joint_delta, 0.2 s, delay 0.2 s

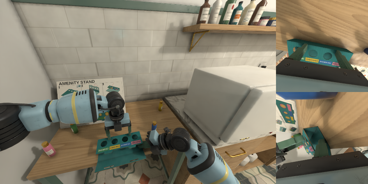R joints 57 26 -38 111 61 -66 67, 496 -25 15, 26 75 -60, -20 -57 -80, 0. L joints 120 23 -97 89 -85 85 -103, 528 87 58, -4 -1 -100, 20 -98 0, 94. Torso joints 396. Base. Head -1 29. Camera 206 -2 487, 88 -2 -48, -3 -100 0

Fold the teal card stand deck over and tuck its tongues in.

R502496493489494495500500 L485500497499506494498501 T499 B500500500
